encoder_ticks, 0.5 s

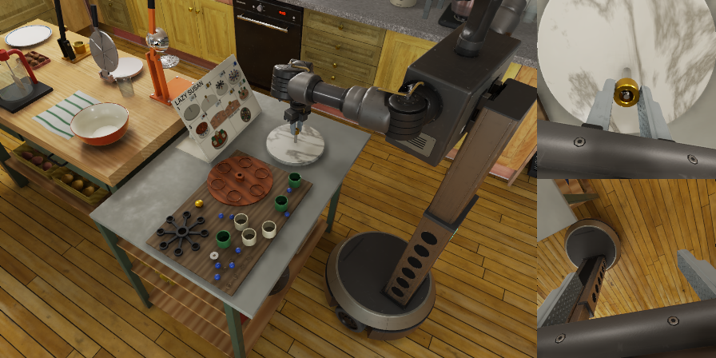R joints 3 136 19 129 -69 46 145, 323 -417 500, 0 0 -100, 0 -100 0, 110. L joints 84 9 -111 78 -68 -2 -27, 544 101 91, 0 0 -100, -11 -99 0, 27. Torso joints 872. Base. Camera -201 1068 1138, 46 -49 -75, -73 -68 0
2078,3594,2260,3519,1264,2575,3701,110,3001,2153,789,2937,1276,2027,1744,27,872,0,0,2048

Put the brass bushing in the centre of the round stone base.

2078,3593,2260,3519,1264,2575,3701,110,2995,2150,787,2929,1281,2025,1739,22,872,0,0,2048
